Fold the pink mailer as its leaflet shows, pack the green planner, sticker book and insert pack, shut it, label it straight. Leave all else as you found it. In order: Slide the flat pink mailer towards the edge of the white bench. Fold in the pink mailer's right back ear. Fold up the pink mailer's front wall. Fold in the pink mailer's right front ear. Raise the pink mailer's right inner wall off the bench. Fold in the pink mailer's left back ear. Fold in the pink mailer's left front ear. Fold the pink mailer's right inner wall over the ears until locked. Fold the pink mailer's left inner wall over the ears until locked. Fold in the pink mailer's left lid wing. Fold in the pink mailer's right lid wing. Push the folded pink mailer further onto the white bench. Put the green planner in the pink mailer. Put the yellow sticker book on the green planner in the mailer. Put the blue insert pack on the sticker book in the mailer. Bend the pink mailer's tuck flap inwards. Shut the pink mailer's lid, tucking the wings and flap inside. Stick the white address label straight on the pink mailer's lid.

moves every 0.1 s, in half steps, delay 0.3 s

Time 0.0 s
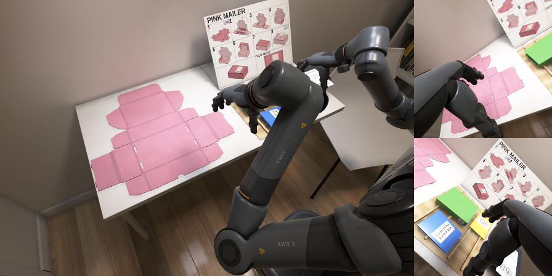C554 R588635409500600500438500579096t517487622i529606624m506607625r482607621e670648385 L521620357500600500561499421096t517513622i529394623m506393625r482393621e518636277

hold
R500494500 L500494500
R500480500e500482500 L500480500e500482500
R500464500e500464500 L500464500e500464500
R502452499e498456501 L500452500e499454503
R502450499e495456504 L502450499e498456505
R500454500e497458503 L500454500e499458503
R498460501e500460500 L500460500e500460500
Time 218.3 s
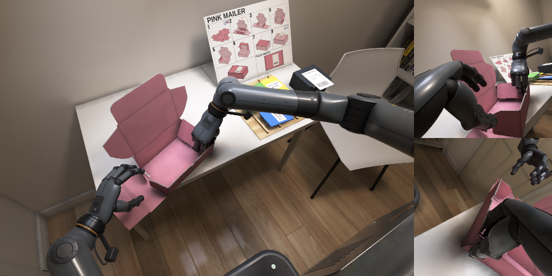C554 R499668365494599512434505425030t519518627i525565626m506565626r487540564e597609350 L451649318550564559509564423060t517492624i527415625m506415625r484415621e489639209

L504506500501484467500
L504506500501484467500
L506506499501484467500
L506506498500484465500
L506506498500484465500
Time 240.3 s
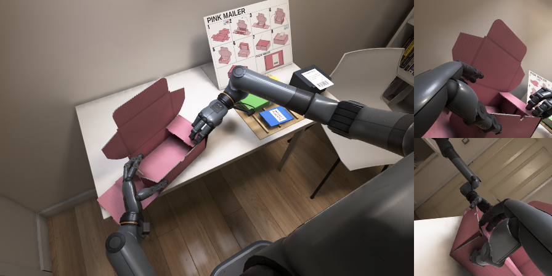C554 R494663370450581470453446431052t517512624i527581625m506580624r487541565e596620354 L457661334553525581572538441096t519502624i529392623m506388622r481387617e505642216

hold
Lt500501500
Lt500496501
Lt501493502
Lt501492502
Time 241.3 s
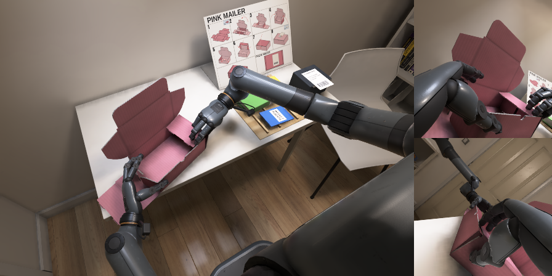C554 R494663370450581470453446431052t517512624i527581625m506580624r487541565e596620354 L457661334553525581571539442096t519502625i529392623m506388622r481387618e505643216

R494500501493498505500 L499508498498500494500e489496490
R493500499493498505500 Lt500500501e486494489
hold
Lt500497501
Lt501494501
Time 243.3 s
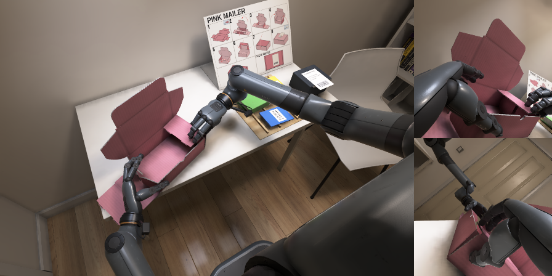C554 R492662371445575463458437434053t517511624i527581625m506580624r487541565e591619353 L457661333554525581572537441096t519505624i529392623m506388622r481387617e503642214

R483502512 Lt500503500
R486502508500498500500
R491500504 Lt500501500
hold
hold
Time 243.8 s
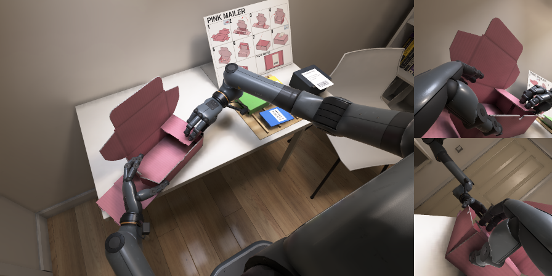C554 R488662374446575463458438434053t517511624i527581625m506580624r487541565e584616354 L457661334554524581572537441096t519506624i529392623m506388622r481386617e503642214

R498500501 L498500501500500500500
hold
hold
hold
hold
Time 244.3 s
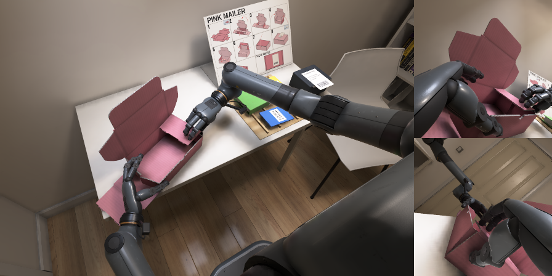C554 R488662374446575463459438434053t517511624i527581625m506580624r487541565e582615354 L457661334553525581571539441096t519506624i529392623m506388622r481387617e503642215

R496502500 L502506499498500494500t500498501
R490502502 L502510499497500493500t500496501
R489502505 L501510497
R491502504 Lt500499500
R492502501
Lt500502499
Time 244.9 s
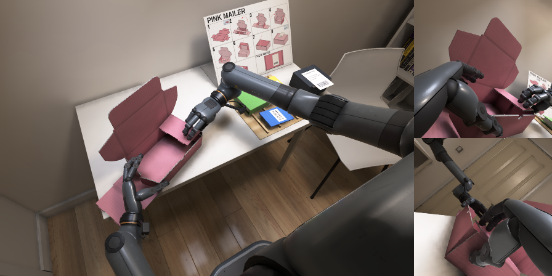C554 R487662375446575463459438434053t517511624i527581625m506580624r487541565e581614354 L457661334554524581572537441096t519506624i529392623m506388622r481386617e503642214

Lt500502500
R497502499
Lt500501500
R498500501 L498502501500500500500
Lt500498499
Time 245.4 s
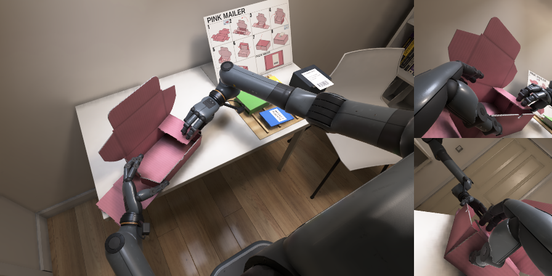C554 R486662375446575463459438434053t517511624i527581625m506580624r487541565e579613354 L457661333554524581572537441096t519505624i529392623m506388622r481386617e503642215

hold
Lt500498499
Lt500501500
hold
R499502498 L500504500498500496500
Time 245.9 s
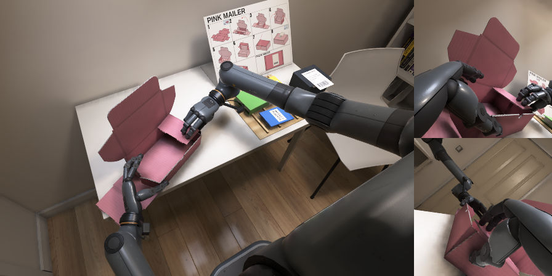C554 R486662376446575463459438434053t517511624i527581625m506580624r487541565e579613354 L457661334553525581571538441096t519505623i529392623m506388622r481387617e503642215

R497502499 L499506498498500494500
R497502499 L499508498498500494500
hold
hold
L497508503
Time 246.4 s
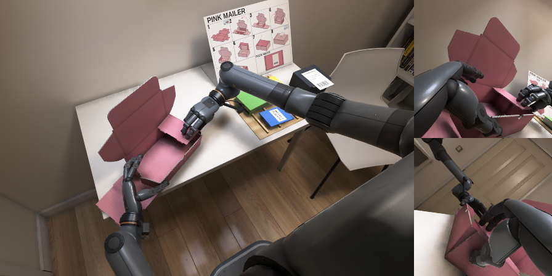C554 R486662375446575463459438434053t517511624i527581625m506580624r487541565e579613354 L457661333554524581572537441096t519506623i529392623m506388622r481387617e503642215

L495508504
hold
Lt500499501
Lt500496502
Lt500495502
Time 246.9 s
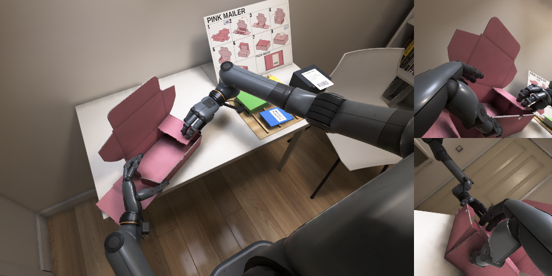C554 R486662375446575463459438434053t517511624i527581625m506580624r487541565e579613354 L457661334554524581572538441096t519506623i529392623m506388622r481387617e503642215

hold
hold
hold
Lt500503498
Lt500502498
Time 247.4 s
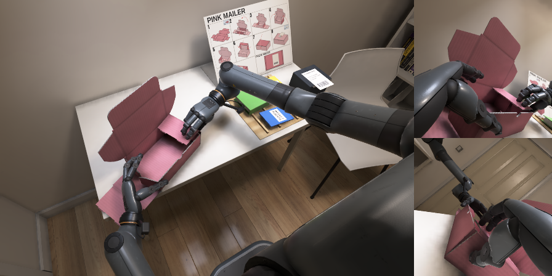C554 R486662375446575463459438434053t517511624i527581625m506580624r487541565e579613354 L457661334554524581572538441096t519503625i529392623m506388622r481387618e503642215

Lt500499498
Lt501495499
Lt500496500
Lt501494501
Lt501493502
Lt501493502
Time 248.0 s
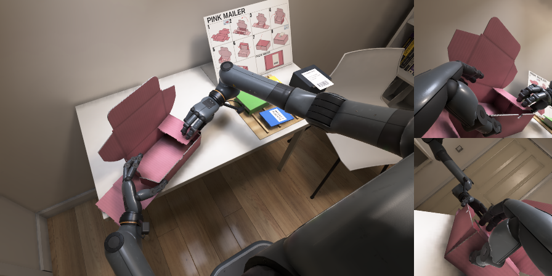C554 R486662375446575463459438434053t517511624i527581625m506580624r487541565e579613354 L457661334553524581572538441095t519502623i529392623m506388622r481387618e503642215

Lt501494501
Lt500498500
Lt500502499
hold
R497502499502500499500 Lt500505499
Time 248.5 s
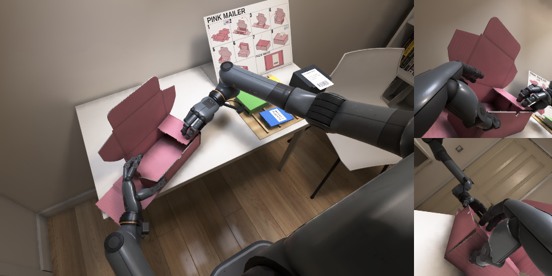C554 R486662375446575463459438434053t517511624i527581625m506580624r487541565e579613354 L457661334554524581572538441089t520495625i529392623m506388622r481387618e503642215

R495504498509500492500 Lt499507499
R492506497516500482500 Lt500503500
R489506494521502478500 Lt500499500
R489506496519502483500
R495504498 Lt500496501
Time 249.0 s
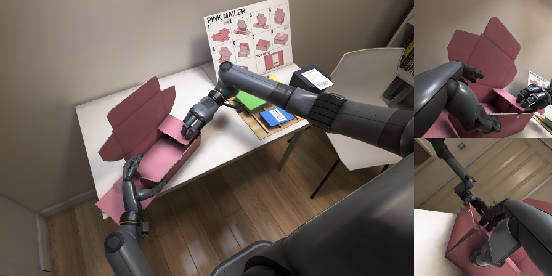C554 R486662375449579467456443431052t517512624i527581625m506580624r487541565e580613354 L457661334553524581572538441096t520502623i529392623m506388622r481387618e503642215

Lt500495501
Lt501494501
L498502501500500500500t500497501
Lt500501500
Lt500502500
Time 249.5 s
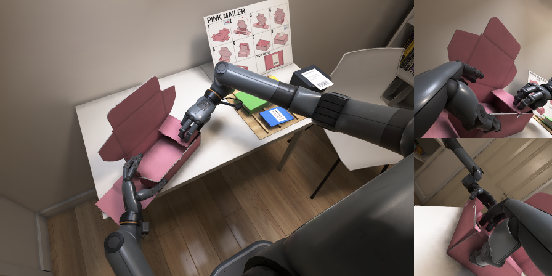C554 R485664374457587475450454426052t517512624i527581625m506580624r487541565e583614355 L456661334554524581572538441093t520499624i529392623m506388622r481387617e503642215

hold
Lt500502499
Lt500501499
Lt500500499
Lt500499500
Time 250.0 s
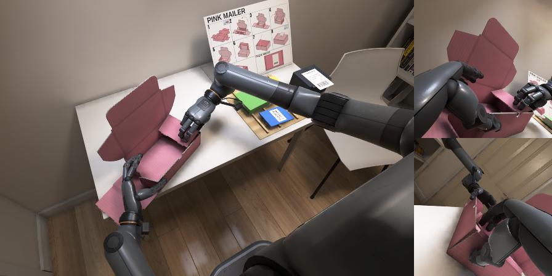C554 R485664374457587475451454426052t517512624i527581625m506580624r487541565e583614355 L456661334553524581571539442093t520500624i529392623m506388622r481388618e503642215

R500500500501500497500 L500504500498500496500
R500502500503500497500 L498508501498500494500t500498501
R497502499506500493500 L498510501495500493500
R494506496511502486500
R491508495518502481500
R491510495522500480500 Lt500501500
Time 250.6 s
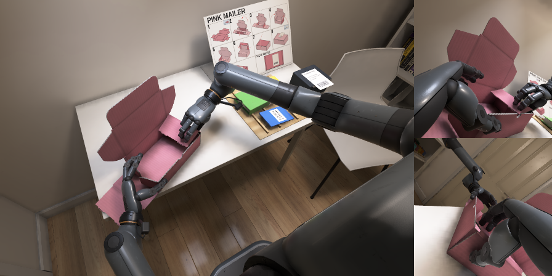C554 R485664374458588476450456426052t517512624i527581625m506580624r487541565e583614355 L456661334554524581572538441094t520500624i529392623m506388622r481388618e503642215

R491510493522500480500 L498510501
R489512494522500481500
R491512495522500481500 Lt500501500
R491512495522502480500 Lt500499500
R491510495521500482500
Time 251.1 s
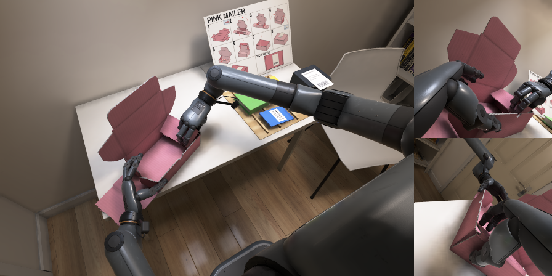C554 R484666373473596492444477421052t516512624i527581625m506580624r487541565e583612357 L456661334554525581572537441094t520501624i529392623m506388622r481387618e503642215

R494506496511500491500
R496504500 Lt500498500
Lt500500499
Lt500501499
hold
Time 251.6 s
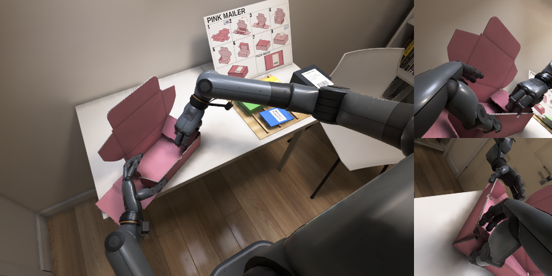C554 R483668373487599509442500419054t517510624i527581625m506580624r487541565e581609358 L456661334553525581572537441094t520501624i529392623m506388622r481387617e503642215

Lt500498500
hold
Lt500497501
Lt501495501
Lt501494502
Lt501493501
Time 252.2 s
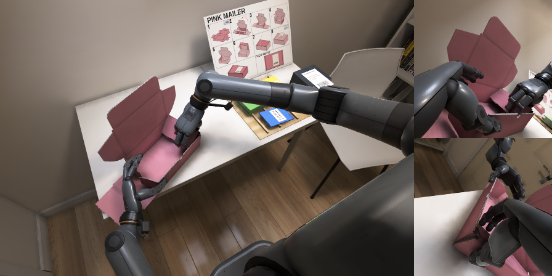C554 R483668373487599509442500419053t517511624i527581625m506580624r487541565e581609358 L457661334553525581572537441094t520501623i529392623m506388622r481387617e503642215

hold
Lt500497500
Lt500501499
hold
Lt500504499
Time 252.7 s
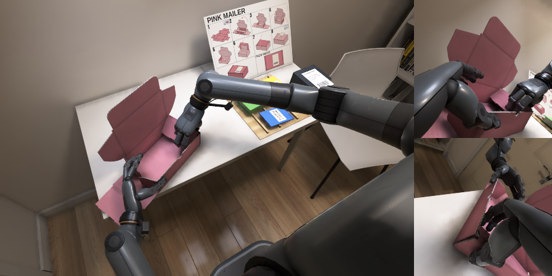C554 R483668373487599509442500419053t517511624i527581625m506580624r487541565e581609358 L457661334554525581572537441088t521495625i529392623m506388622r481387617e503642215

R498502501 Lt499506500
Lt500503500
Lt500501500
Lt500498500
R499502503501500497500 Lt500498500
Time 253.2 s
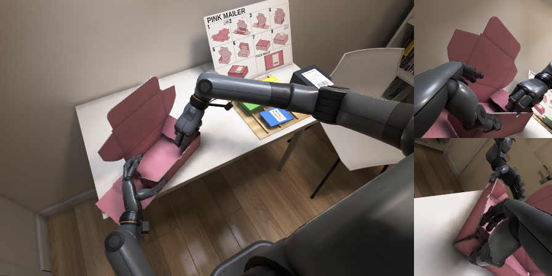C554 R483668373487599509442500419053t517511624i527581625m506580624r487541565e581609358 L456661334553525581572537441094t520500624i529392623m506388622r481387617e503642215

R501502506507500495500 Lt500499500
R501502508508498494500 Lt500498501
Lt500496501
Rt500499500m500502500r500499502 Lt501494502
Rt500498500i500501500m500503500
Rr500500501 Lt500498501
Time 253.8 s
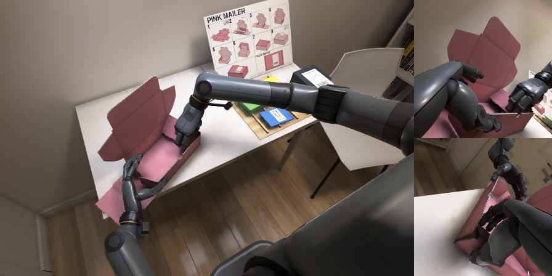C554 R484668374490599512442504419052t517512624i527582625m506580624r487541565e581608358 L456661334553525581572537441093t520500624i529392623m506388622r481387617e503642215

Ri500501500
hold
R499504503
hold
R499504503 Lt500500499
Lt500501499
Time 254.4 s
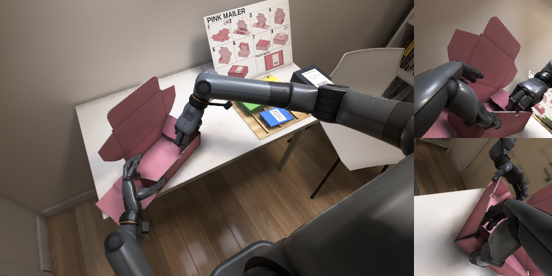C554 R484668374490599513442505418055t517511624i527583625m506583624r487540567e581608358 L456661334553525581572537441090t521496625i529392623m506388622r481387617e503642215

hold
hold
Lt500501500
Rt500501500m500499500
R499502503501502497500t500505500m500495500
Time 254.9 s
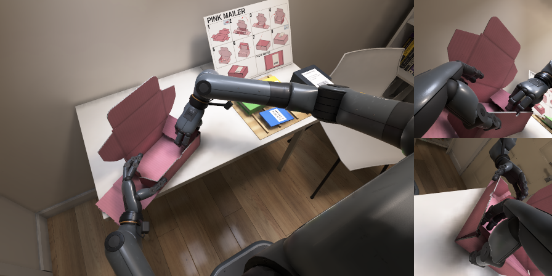C554 R484668374490599513442504418056t517511624i527584625m506583624r487540567e581608358 L456661334553525581572537441091t521497624i529392623m506388622r481387617e503642215

R497504503505504496500
R498504505t500505500m500499500
R500504504t500504500m500501500
R501504506t500504500
R501504506
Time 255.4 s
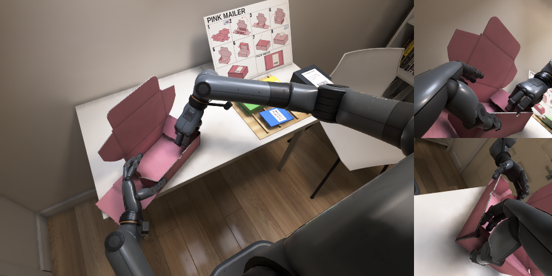C554 R484669374492599515441507420050t517515624i527583625m506580624r487540567e581608358 L456661334553525581572537441092t521499624i529392623m506388622r481387617e503642215

R501504506t500503500
R501504506t500503500
R503504507t500503500
R503504507t500503500
R503504507t500503500m500499500
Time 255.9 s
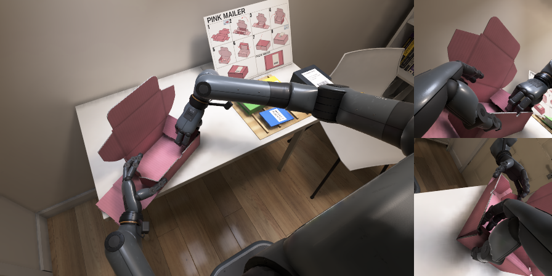C554 R484669375492599515441507420047t517519624i527584625m506582624r487540567e581608358 L456661334553525581572537441092t521499624i529392623m506388622r481387617e503642215

R504502509t500503500i500499500m500499500
R504502509498500501500t500503500m500499500
R504502509496500502500t500503500
R504502509494500502500t500503500
R503502507493500505500t500505499i500496500m500496500r500499499
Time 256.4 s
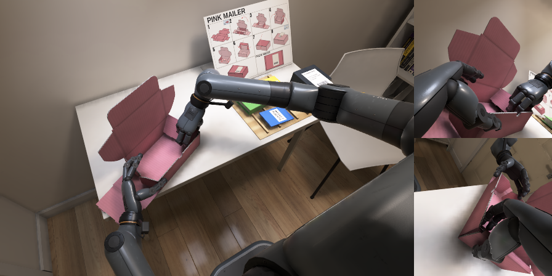C554 R485669377491599515441507419043t517524624i527585625m506583625r487541567e581608358 L456661334553525581572537441092t521499624i529392623m506388622r481387617e503642215

R503502507492498506500m500496499r500499498
R504500509490498507500t501507498i500495500m500495499r500500497
R503500507488498507500t501509498i500495500
R505500507486498508500t501511498m500497500r500500497
R505500507486500508500t501512497i500496500m500497500
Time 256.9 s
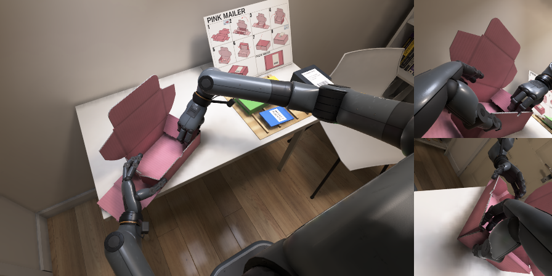C554 R485669377487599509442500418040t517525624i527583625m506580624r487541566e581608358 L456661334553525581572537441092t521499624i529392623m506388622r481387617e503642215

R503502507486500508500t501512497i500495500m500496500r500499498
R502502504486498508500t501511497i500494499m500495499
R502500504486498508500t501511497i500493499m500494499r500499499
R502500504486498508500t501513497m500494499r500500499
R500500504488498507500t501514496i500494499m500495499r500500499
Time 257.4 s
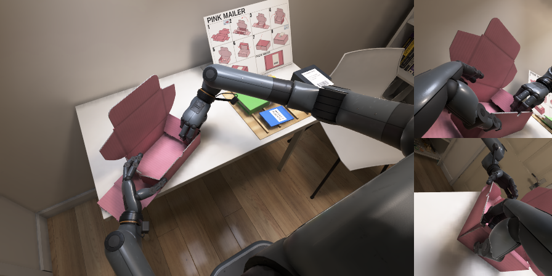C554 R486668379479598498444486418032t517530623i526579625m506577624r487542562e581609358 L456661334554525581572537441092t521499624i529392623m506388622r481387617e503642215

R499500503492498506500t502514496i500494500m500494499r500500499
Rt502515495i500494499m500494498r500500499
R497500499t501516495i500494499m500494499
Rt501517494i500494499m500494499r500500499
Rt501518494i500495499
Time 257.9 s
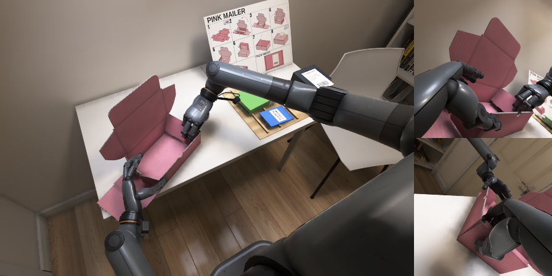C554 R487668379473596488447475419023t517533622i526573624m506572624r487542561e579609357 L456661334554525581572537441092t521499624i529392623m506388622r481387617e503642215

Rt501519493i500494499m500494498r500500499
Rt502520492m500494498r500500498
Rt502521492i500494499m500493498
Rt502522491i500494499
Ri500494499m500493498
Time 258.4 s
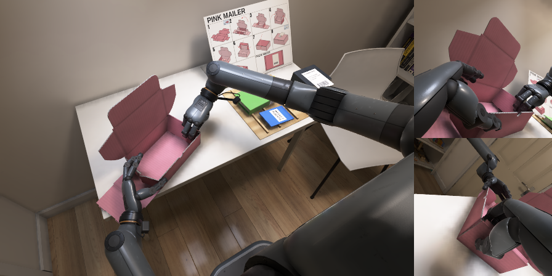C554 R487668379473596489447475419015t517537622i525568623m506567623r487543560e579609357 L456661334554525581572537441092t521499624i529392623m506388622r481386617e503642215

Rt502521491i500493498m500492497
Rt502522490m500492497r500500498
Rt502523490i500493498m500491497
Rt502524489i500492498
Rt503525489i500491498m500490497
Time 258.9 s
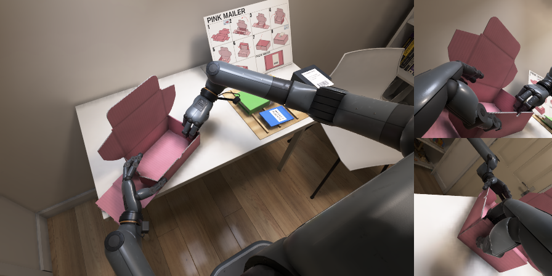C554 R487668379473596489447475419008t517540621i525565623m506565623r487543559e579609357 L456661334554525581572537441092t521498624i529392623m506388622r481386617e502642215

Rt503525488m500490496
Rr500500498
hold
Rt504524488i499494500m500493500
hold
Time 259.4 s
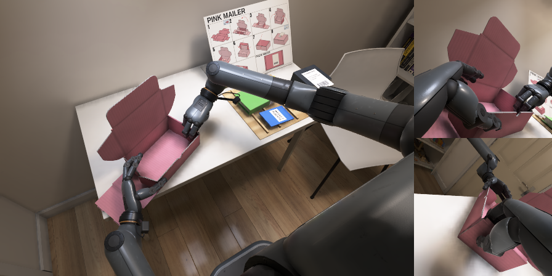C554 R487668379473596489447475419006t517542622i525565623m506564623r486544558e579609357 L456661334554525581572537441092t521498624i529392623m506388622r481386617e502642215

Rr500499499
Rm500492499
Rt504523489i499493499
hold
hold
hold
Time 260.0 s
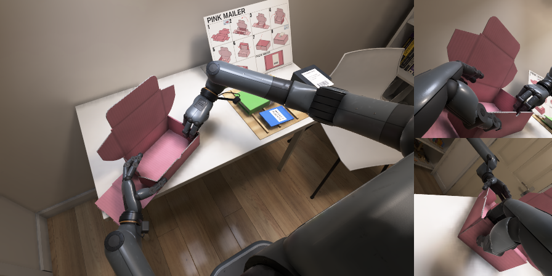C554 R487667379473596488447475419006t517542621i525565625m506565626r486543557e579609357 L456661334554525581572537441092t521498624i529392623m506388622r481386617e502642215

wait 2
R495504498505502496500t500499501m500493497r500497509
R492512497513502490500t501505498i499490497m500490495r500498507
R491518500520504485500t502512495i499488496m500488494r500500502
R492526501521504484500t502515494i499491497m500490496r500500497
R493532503521504484500m500492497r500500497
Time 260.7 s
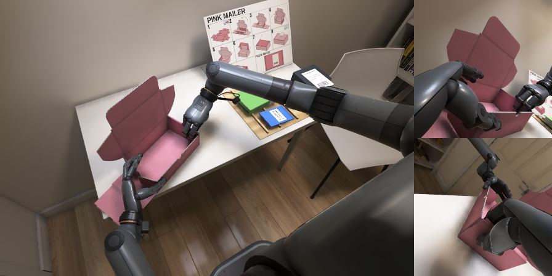C554 R487668379475596490446478419006t517541622i525564625m506564626r487541561e580609357 L456661334554525581572537441092t521498624i529392623m506388622r481386617e502642215

R493538505521506482500t501513495i499492498m500491497r500501498
R494542507515506485500
R495542509506504489500t501513495r500501499
R498540510
R500540511
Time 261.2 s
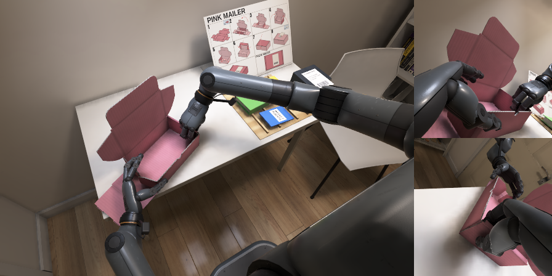C554 R486668379486598510442500418004t517540622i525560624m506561624r487542557e581609358 L457661334554524581572537441092t521498624i529392623m506388622r481386617e502642215

R501542513
hold
hold
R501542513497502493500
hold
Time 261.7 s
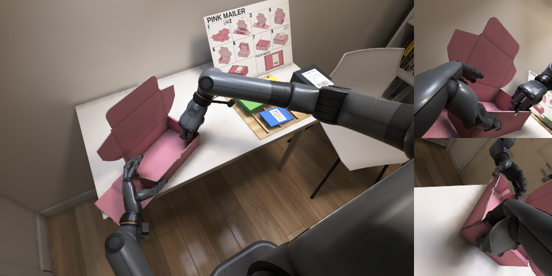C554 R485669378487598513442503418004t517538623i525559624m506559624r486543555e581609358 L457661333554524581572537441092t521498624i529392623m506388622r481386617e502642215

hold
Rt501513495i500495498m500494498
R501542513t501512496i500496498m500495498
Rt501511497i500497499m500496499
Rt501510497
hold
Rt501510497
Rm500497499
Rt501509497i500498499
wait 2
R504544514
R505548511
Ri500498500
hold
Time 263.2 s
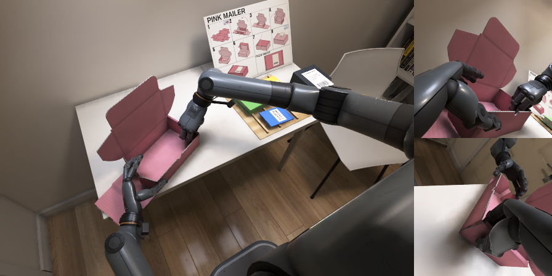C554 R485669378486598514443504418005t517537623i525559624m506559624r486542554e581609358 L457661333554524581572537441092t521498624i529392623m506388622r481386617e502642215

hold
hold
hold
R507550512
R509554511
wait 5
R509550511
R509544511
R509540511
R507536512
hold
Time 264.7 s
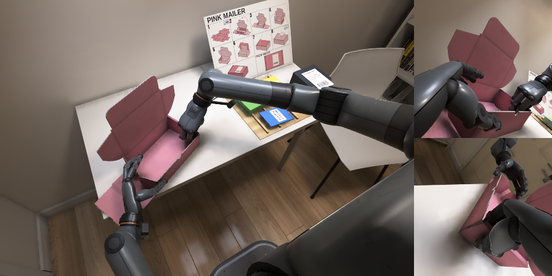C554 R485669378486598515443504418005t517536623i525558624m506558624r486542553e581609358 L457661333554524581572537441092t521498624i529392623m506388622r481386617e502642215

hold
hold
L498510505498500496500t501491499
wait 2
Lt500496500
L496510506t500495500
